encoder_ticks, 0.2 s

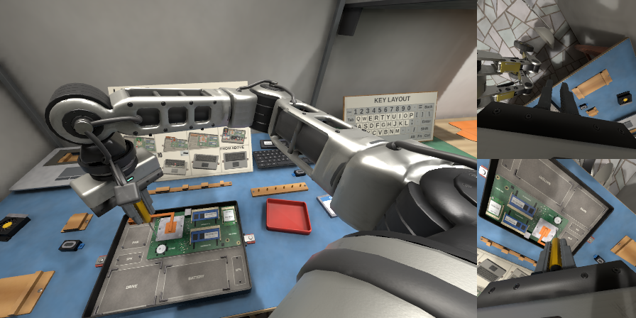R joints 87 21 -79 106 -90 100 -111, 382 -32 123, 0 0 -100, -26 97 0, 16. L joints 133 78 -109 133 -68 101 155, 289 289 196, 0 0 -100, 99 16 0, 16. Torso joints 300. Base. Head -39 39. Camera 107 -54 423, 60 -49 -63, -63 -78 0
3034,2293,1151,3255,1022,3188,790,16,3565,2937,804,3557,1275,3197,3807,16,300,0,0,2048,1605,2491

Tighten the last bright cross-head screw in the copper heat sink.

3028,2294,1146,3256,1014,3183,802,0,3565,2937,804,3557,1275,3197,3807,16,300,0,0,2048,1607,2491
